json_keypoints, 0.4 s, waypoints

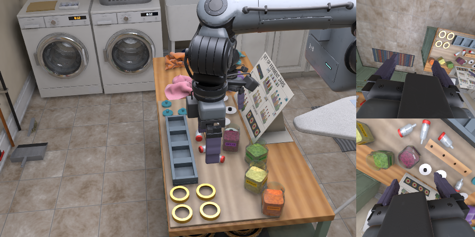R 303 -280 219, -6 15 -99, 67 -73 -15, 94. L 527 419 606, 0 0 -100, 0 -100 0, 94. Base. Camera 639 1023 1121, -6 -80 -59, -99 10 -3
{"right": {"points": [309.9, -298.1, 337.5, 264.6, -238.7, 227.7, 341.1, -321.6, 210.6]}, "left": {"points": [527.2, 418.5, 726.0, 527.1, 361.6, 605.9, 527.0, 475.6, 606.1]}, "base": [0.0, 0.0, 0.000]}

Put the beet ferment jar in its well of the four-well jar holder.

{"right": {"points": [305.6, -231.2, 320.9, 249.5, -208.7, 202.6, 356.7, -247.3, 199.3]}, "left": {"points": [526.8, 418.8, 726.5, 526.8, 361.7, 606.6, 526.8, 475.7, 606.5]}, "base": [0.2, -0.3, 0.000]}
